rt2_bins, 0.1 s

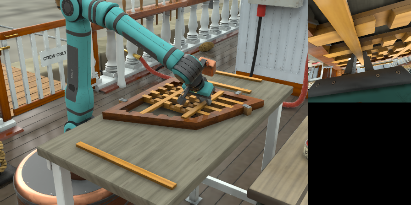R 646 -97 41, 26 59 -77, -91 40 0, 21. Camera 742 -1417 625, -20 89 -41, 98 22 -1

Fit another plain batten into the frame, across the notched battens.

0 128 128 126 128 128 128 232
